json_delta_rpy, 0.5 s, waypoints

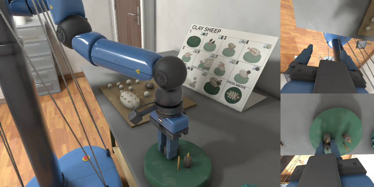R 277 -547 56, 0 0 -100, 17 -98 0, 25. L 177 216 201, -7 0 -100, 0 -100 0, 94. Base. Camera 59 -916 454, 32 82 -47, 92 -38 -4

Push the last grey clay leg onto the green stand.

{"right": {"position": {"x": 1.0, "y": 1.5, "z": 21.0}, "grip": 0.32}, "left": {"position": {"x": 0.3, "y": 0.0, "z": -0.1}}, "base": {"forward": 0.0, "left": 0.1, "turn_left": 0.0}}
